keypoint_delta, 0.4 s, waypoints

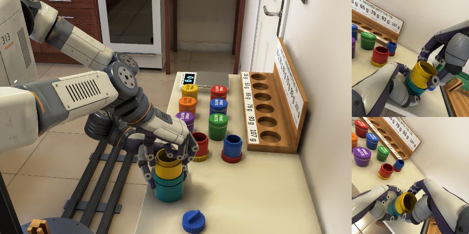R -15 478 577, 0 100 0, 98 0 18, 54, tips 15 10 125, 24 80 126, 6 79 126, -10 40 66, -21 39 59. L -21 545 586, 35 45 -82, -92 0 -39, 58, tips 16 -11 125, 24 -84 126, 6 -84 126, -11 -43 56, -22 -42 51. Base. Camera 582, 0 54 84, 100 0 0

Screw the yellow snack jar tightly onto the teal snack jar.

R500500500515500514484500486t501526496i499486498m499488497r500500496l501501495 L500501500515499506487499494t501467493i498517498m500515498r500501500l500500500 B500500500
